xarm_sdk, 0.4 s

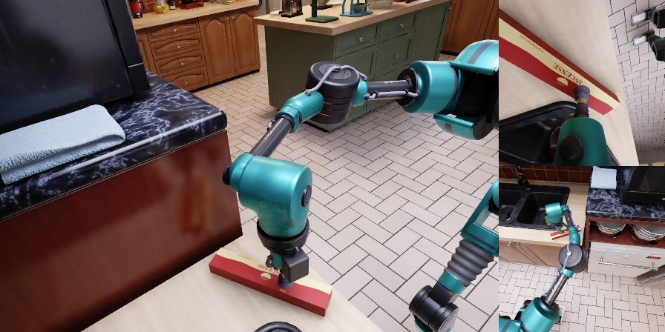R 578 -174 907, 0 0 -100, -98 18 0, 0. Camera 766 63 1331, -44 -71 -56, -81 58 -10
arm.set_servo_cartesian([578.4, -173.8, 906.6, -179.7, 0.1, -100.3])
arm.set_gripper_position(0)

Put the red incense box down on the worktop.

arm.set_servo_cartesian([578.8, -174.5, 900.1, -179.7, 0.0, -100.2])
